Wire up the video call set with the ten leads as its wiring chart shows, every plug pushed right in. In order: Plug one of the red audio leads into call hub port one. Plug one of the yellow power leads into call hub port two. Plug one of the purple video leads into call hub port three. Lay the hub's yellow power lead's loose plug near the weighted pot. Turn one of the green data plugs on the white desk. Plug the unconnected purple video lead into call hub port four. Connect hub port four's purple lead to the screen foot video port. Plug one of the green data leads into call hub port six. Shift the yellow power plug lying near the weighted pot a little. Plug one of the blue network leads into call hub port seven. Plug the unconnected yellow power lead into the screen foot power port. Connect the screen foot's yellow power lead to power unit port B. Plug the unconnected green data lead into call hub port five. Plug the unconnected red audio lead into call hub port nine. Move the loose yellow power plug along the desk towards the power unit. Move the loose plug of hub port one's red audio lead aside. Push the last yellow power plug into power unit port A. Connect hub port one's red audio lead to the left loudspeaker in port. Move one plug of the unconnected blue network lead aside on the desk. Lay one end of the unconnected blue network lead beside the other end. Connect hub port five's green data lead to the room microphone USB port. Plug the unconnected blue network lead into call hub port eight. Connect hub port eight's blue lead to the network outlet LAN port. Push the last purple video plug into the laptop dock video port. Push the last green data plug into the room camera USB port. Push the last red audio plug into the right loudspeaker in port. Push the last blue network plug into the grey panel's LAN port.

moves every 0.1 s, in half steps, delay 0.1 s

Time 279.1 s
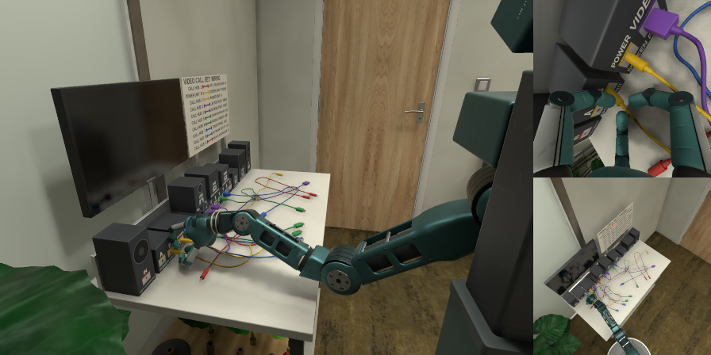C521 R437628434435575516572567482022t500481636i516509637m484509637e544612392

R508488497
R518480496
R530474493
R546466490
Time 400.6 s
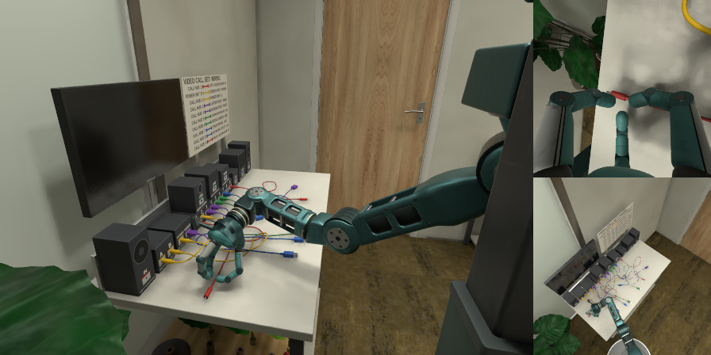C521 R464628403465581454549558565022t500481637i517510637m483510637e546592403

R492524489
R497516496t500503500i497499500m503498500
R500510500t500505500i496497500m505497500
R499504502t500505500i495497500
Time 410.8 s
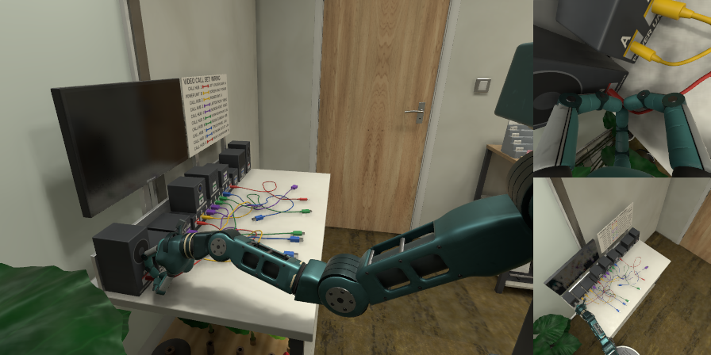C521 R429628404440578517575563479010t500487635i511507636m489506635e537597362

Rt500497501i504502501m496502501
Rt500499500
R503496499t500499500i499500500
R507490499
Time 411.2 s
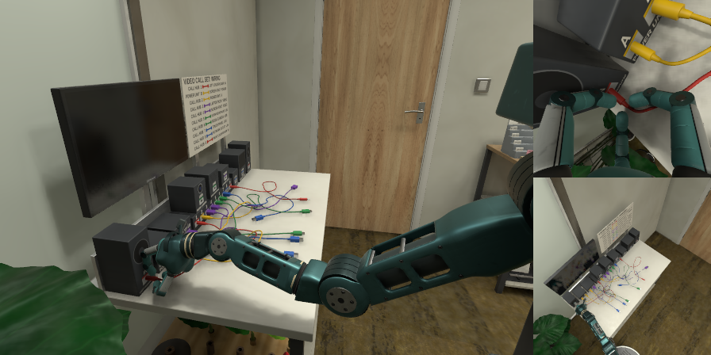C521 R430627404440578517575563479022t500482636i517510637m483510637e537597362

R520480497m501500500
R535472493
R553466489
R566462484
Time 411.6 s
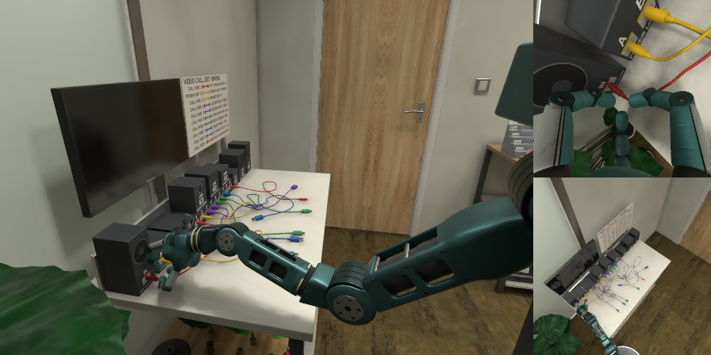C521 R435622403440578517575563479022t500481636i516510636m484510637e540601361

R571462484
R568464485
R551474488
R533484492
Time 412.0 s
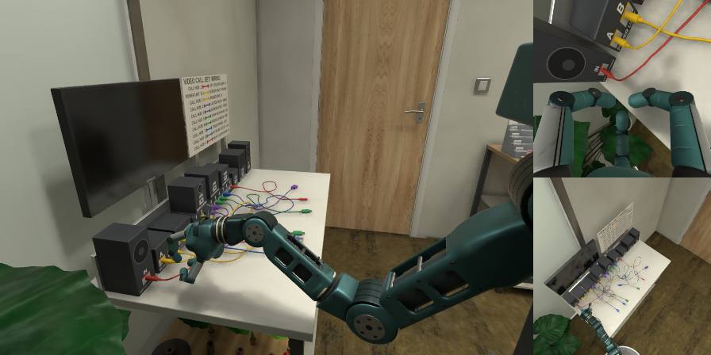C521 R450614400439578517575563479021t500481636i516509636m484509636e550609358

R514492498
hold
hold
R500500500
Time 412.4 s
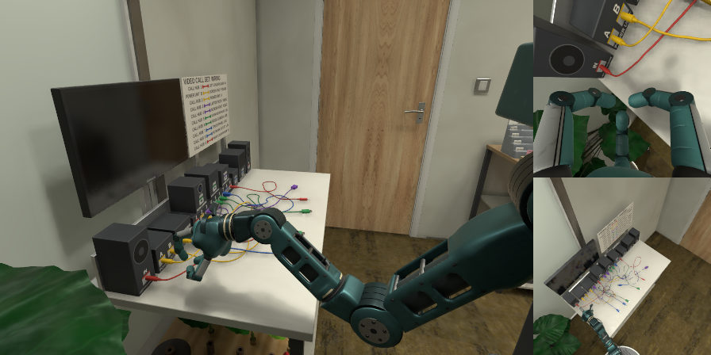C521 R453613399440578517575563479021t500481636i516509636m484509636e552611358

hold
B505500500
B513500500
B522500500
B531500500
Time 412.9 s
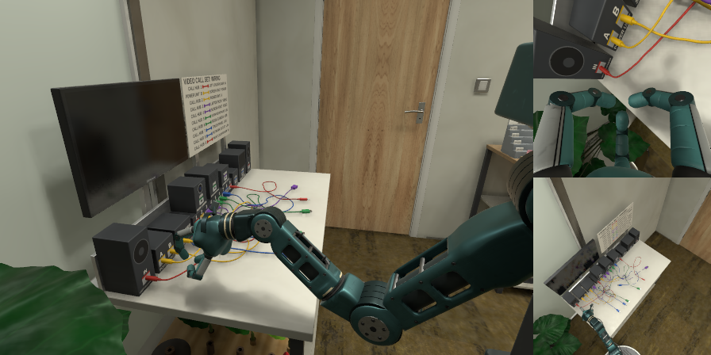C521 R453613401440578517575563479021t500481636i516509636m484509636e552611360

B540500499
B547500499
B553500499
B558500500
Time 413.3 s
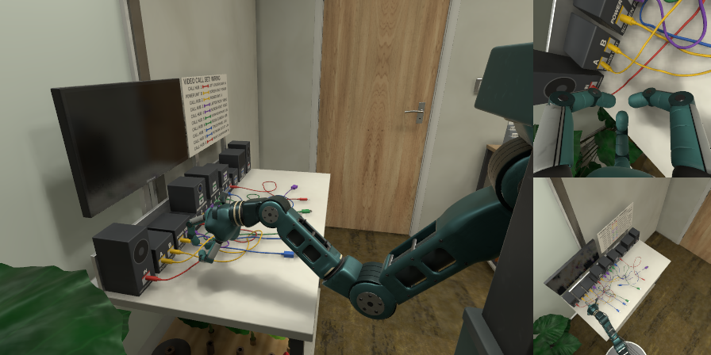C521 R457613418440578517575563479021t500481636i516509636m484509637e556611377

B563500500
B567500500
B568500499
B568500499
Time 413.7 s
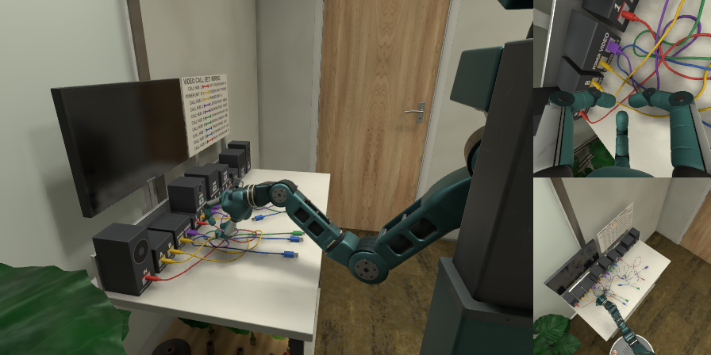C521 R464613444440578517575563479021t500481636i516509636m484509636e562611403

B567500499
B566500500
B563500500
B558500500
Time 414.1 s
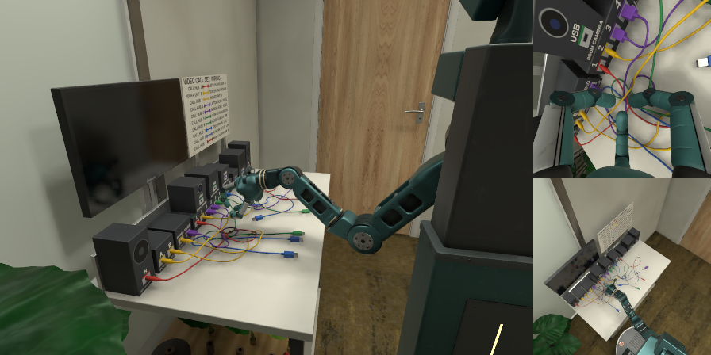C521 R471613474440578517575563478021t500481636i516509636m484509637e569611432

B552500499
B546500499
B538500500
B530500500
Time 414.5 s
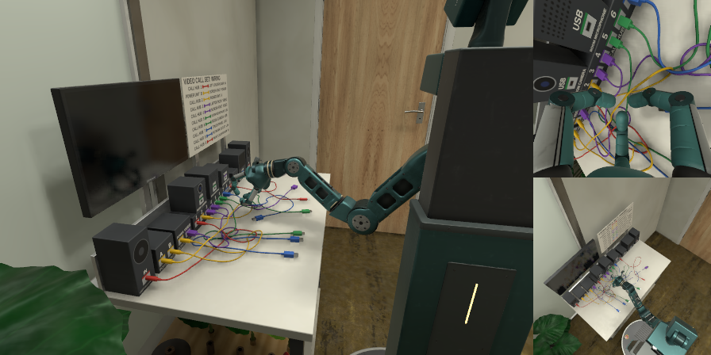C521 R476613497440578517575563478021t500481636i516509636m484509636e575611455

B522500500
B512500500
hold
hold
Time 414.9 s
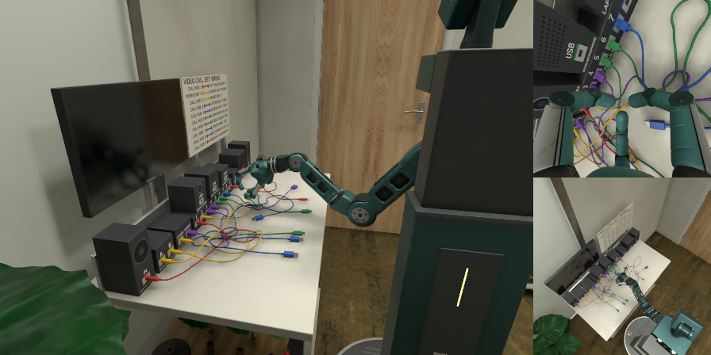C521 R479613507440578517575563478021t500481636i516509636m484509636e577611465

hold
hold
hold
R502498496507498499500t500497500i503502500m497502500
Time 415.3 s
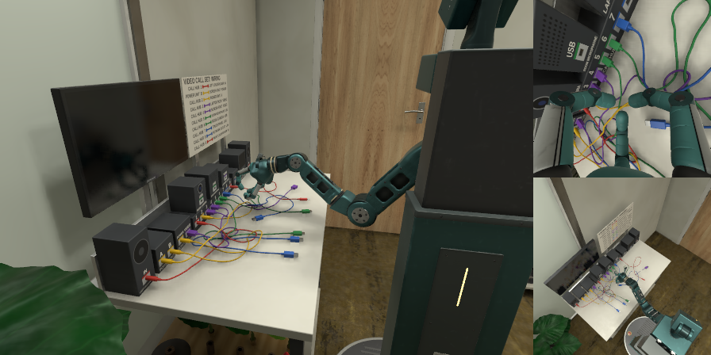C521 R478613506440578517575563478021t500481636i516509636m484509637e577611465

R505494491517494497500
R507490486532490494500
R510486480544486493500
R511488479547484491500
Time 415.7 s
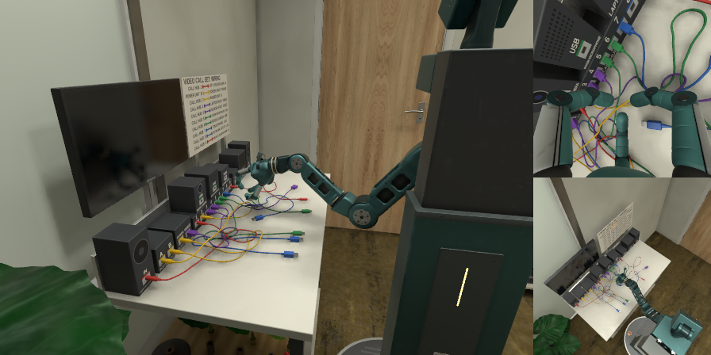C521 R479612505441577525577563490027t500478636i519511636m481511637e578612463

R511490479548484489500
R511490479550484490500
R512492477550484490500
R512492477548484489500
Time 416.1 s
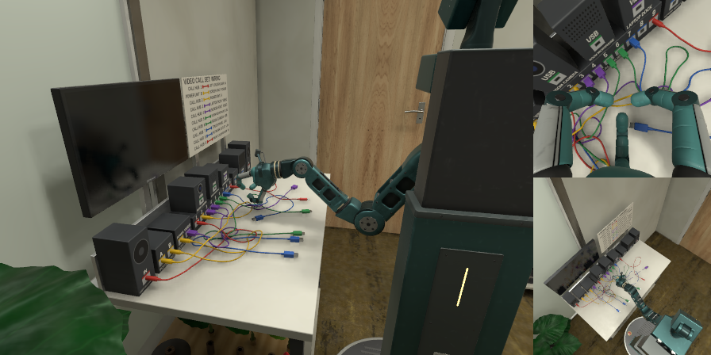C521 R482609501442568545581554522028t500478636i519511637m481511637e581615457

R511494479549484487500
R511496479549486487500
R513494480549486487500
R513496480547484488500
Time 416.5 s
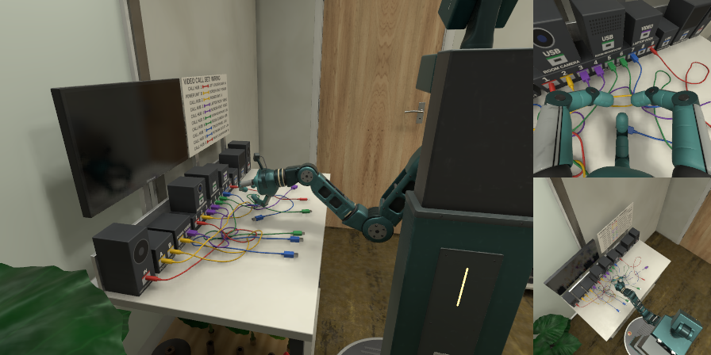C521 R484607496441553562581533549028t500478636i519511637m481511637e585618452

R513496480547484488500
R512496481548486486500
R510496480548486486500
R513498480548484486500
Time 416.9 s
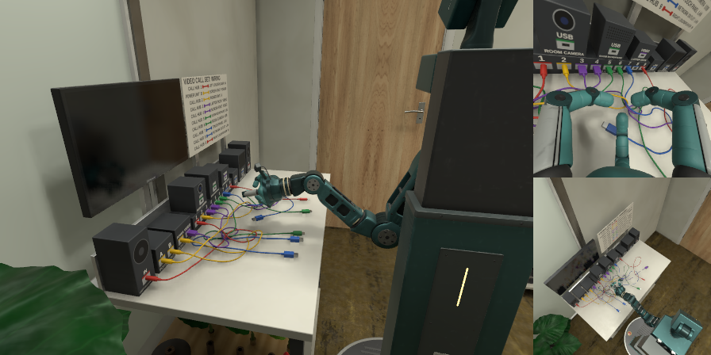C521 R487605492438534571576504565028t500478636i519511637m481511637e591620449

R513498480549484487500
R512498481549486487500
R512498481548486486500
R513500480548484484500
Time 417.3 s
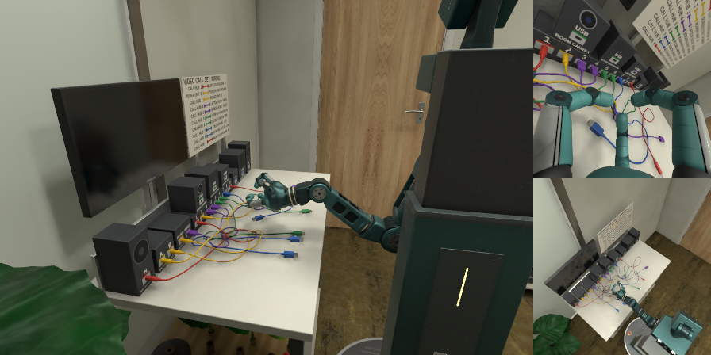C521 R489604488432514572567471568028t500478636i519511637m481511637e597622446

R514500480548484484500
R514500482550484485500
R514500482550484485500
R514502480550484485500
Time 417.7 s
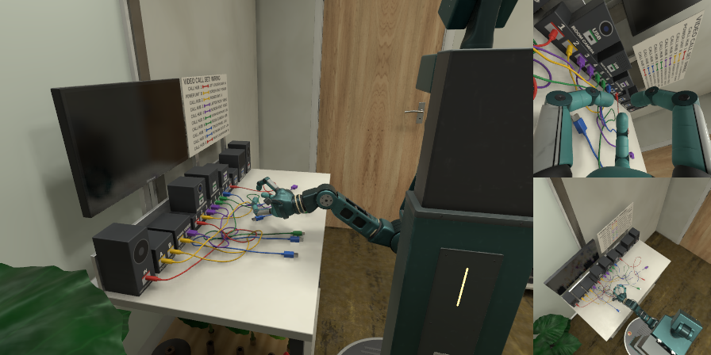C521 R492604483424497565554439559028t500478636i519511637m481511637e603624445

R514502480550484485500
R514502480551484483500
R514500482551484483500
R514502482550484485500
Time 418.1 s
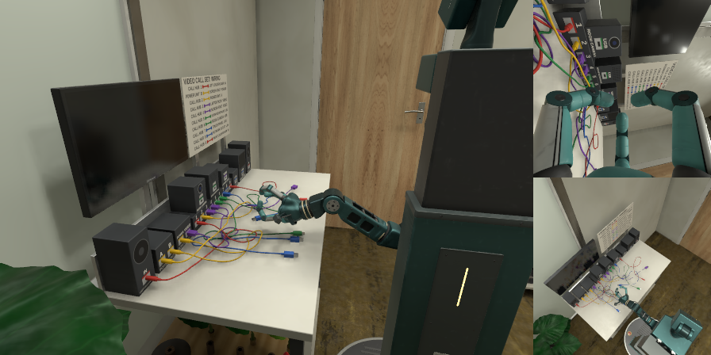C521 R495604478416483551539415536028t500478636i519511637m481511637e610625443

R513502480550484485500
R513502480548484484500
R514498482548484484500
R514494482548484484500
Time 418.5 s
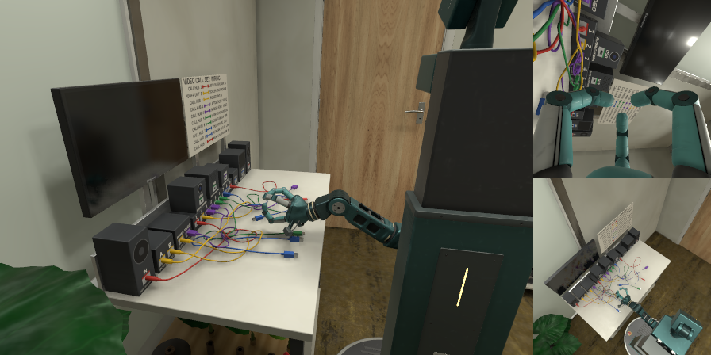C521 R498604474408478533525403505028t500478636i519511637m481511637e614625443

R514488482548484484500
R514486482548484484500
R512486481550482485500
R513490480550482485500
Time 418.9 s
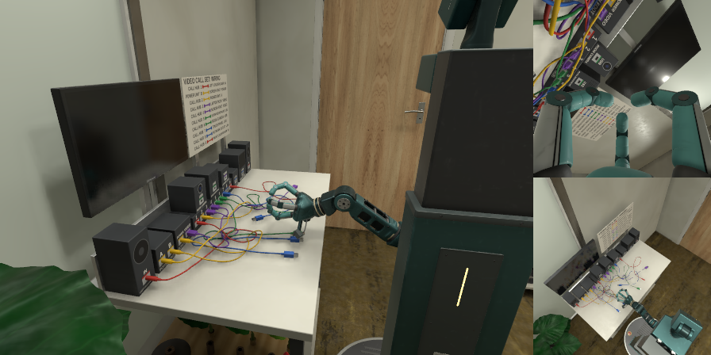C521 R500602469403481513514405471028t500478636i519511637m481511637e616626442

R513494480548482484500
R513498480548482484500
R512500481550482485500
R512508481548482484500
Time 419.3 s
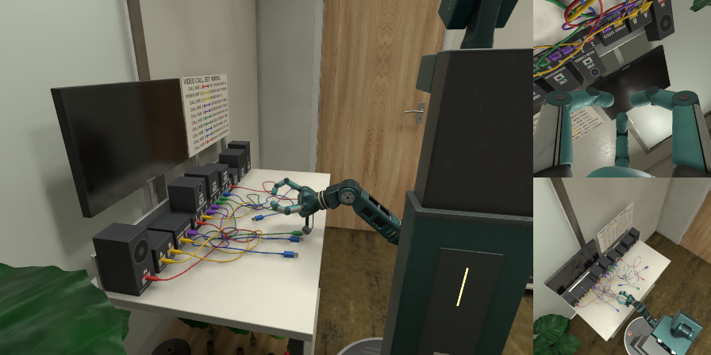C521 R503601464401492494510421439028t500478636i519511637m481511637e617626442

R512512481546482485500
R513518480548482484500
R513522480550480485500
R513526480550480485500
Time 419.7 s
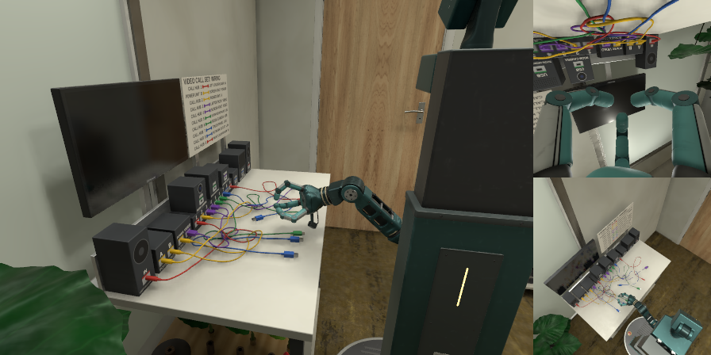C521 R506604459402509480512447416028t500478636i519511637m481511637e618626442

R511528479548480484500
R511526479548478484500
R511524479548478484500
R511520479548478484500
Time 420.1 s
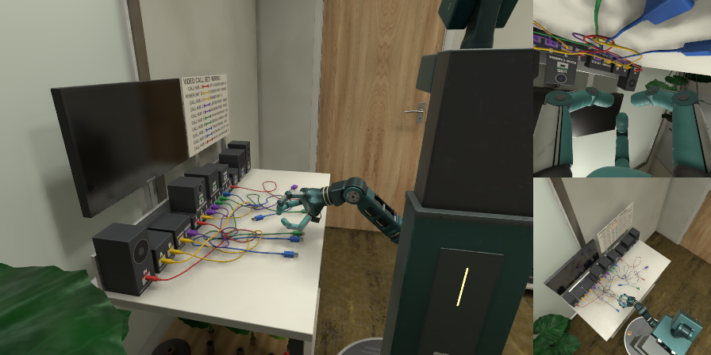C521 R509610454409530472522479405028t500478636i519511637m481511637e619626442

R511514479546478485500
R510510480545478487500
R510512480545478487500
R510510480545478487500
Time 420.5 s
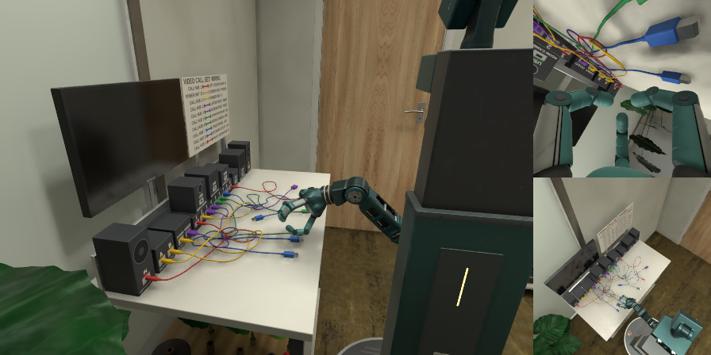C521 R511614450418550472537510408028t500478636i519511637m481511637e618626442

R510508480545476487500
R510508480546476485500
R511510479546476485500
R509510478546474485500
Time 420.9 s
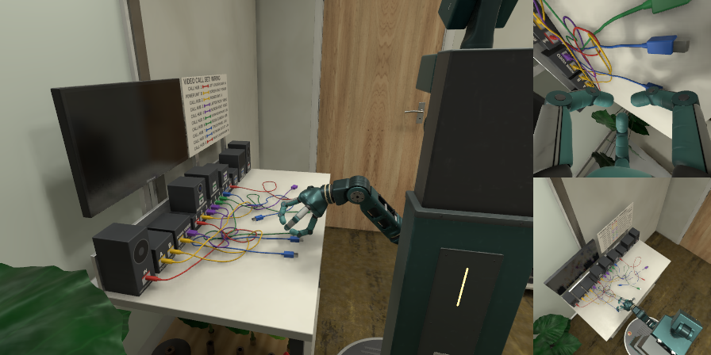C521 R514617446429567479555535424028t500478636i519511637m481511637e616626442

R511512479546474485500
R511514479546474485500
R509514482540476487500
R505508489524484492500
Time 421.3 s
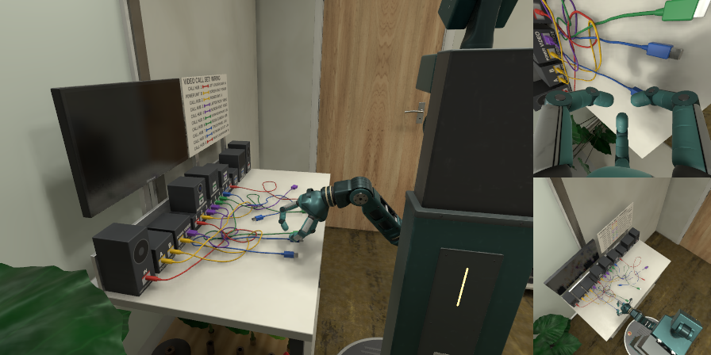C521 R517620441440580493572550452028t500478636i519511637m481511637e614625441

hold
hold
R500500500
R501502498503498499500
